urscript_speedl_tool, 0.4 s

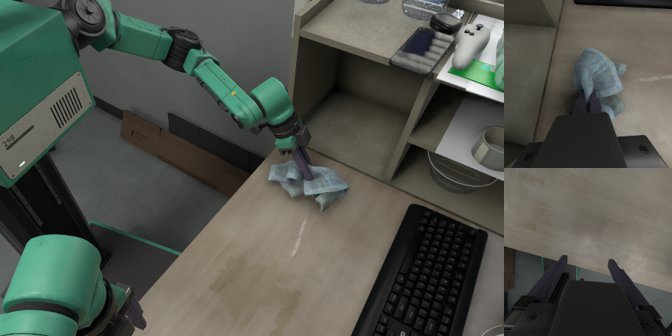R -176 556 156, 0 100 0, -37 0 -93, 80. L 143 708 610, 45 88 -18, -36 0 -93, 6. Camera 739, 0 75 66, 100 0 0

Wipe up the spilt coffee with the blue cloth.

speedl(in_tool([0.000, 0.000, 0.000, 0.00, 0.00, 0.00]), a=5) # right
rq_move(0) # right
speedl(in_tool([0.001, 0.001, -0.002, 0.00, 0.00, 0.00]), a=5) # left
rq_move(108) # left
